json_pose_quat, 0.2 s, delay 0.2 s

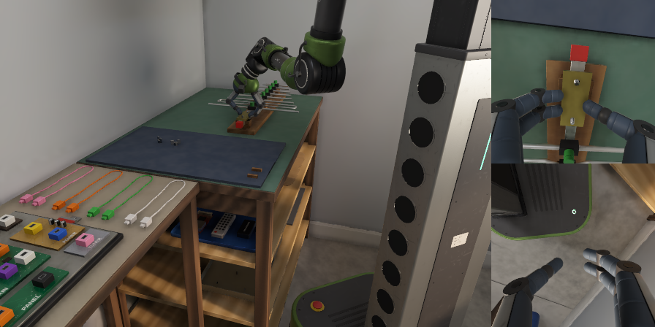R 103 -221 554, 12 0 -99, 99 0 12, 30, tips 0 -24 146, 12 23 147, -12 23 147. L 527 256 852, 1 1 -100, 62 78 2, 25, tips 0 21 129, 12 -21 131, -12 -21 131. Base. Camera -659 724 1260, 84 -33 -42, -37 -93 0
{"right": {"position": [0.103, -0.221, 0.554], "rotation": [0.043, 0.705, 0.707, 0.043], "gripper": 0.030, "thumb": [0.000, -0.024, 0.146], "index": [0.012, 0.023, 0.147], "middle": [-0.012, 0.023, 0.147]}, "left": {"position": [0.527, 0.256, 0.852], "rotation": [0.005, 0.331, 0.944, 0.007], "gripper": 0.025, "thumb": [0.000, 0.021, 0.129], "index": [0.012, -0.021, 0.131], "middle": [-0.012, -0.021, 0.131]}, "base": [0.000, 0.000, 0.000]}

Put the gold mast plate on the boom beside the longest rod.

{"right": {"rotation": [0.042, 0.705, 0.707, 0.043]}, "left": {"position": [0.526, 0.256, 0.851], "rotation": [0.005, 0.331, 0.943, 0.007], "gripper": 0.035, "thumb": [0.000, 0.027, 0.128], "index": [0.012, -0.026, 0.131], "middle": [-0.012, -0.026, 0.131]}}
